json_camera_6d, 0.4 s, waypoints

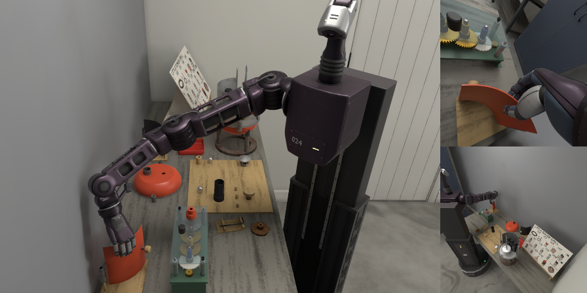R -275 289 1105, -14 77 63, 66 55 -52, 14, tips 13 26 105, 18 53 105, 4 53 105, -10 54 102, -23 55 92. Base. Camera 983, 3 -85 -52
{"arm": {"position": [-0.275, 0.289, 1.105], "rotation": [0.741, -0.337, 0.581, 0.656, 0.548, -0.519], "gripper": 0.014, "thumb": [0.013, 0.026, 0.105], "index": [0.018, 0.053, 0.105], "middle": [0.004, 0.053, 0.105], "ring": [-0.010, 0.054, 0.102], "little": [-0.023, 0.055, 0.092]}, "base": [0.000, 0.000, 0.000]}

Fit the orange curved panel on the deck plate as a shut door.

{"arm": {"position": [-0.275, 0.289, 1.105], "rotation": [0.741, -0.336, 0.582, 0.656, 0.548, -0.519], "gripper": 0.000, "thumb": [0.013, 0.033, 0.105], "index": [0.018, 0.046, 0.105], "middle": [0.004, 0.045, 0.105], "ring": [-0.010, 0.048, 0.102], "little": [-0.023, 0.045, 0.091]}, "base": [0.000, 0.000, 0.000]}
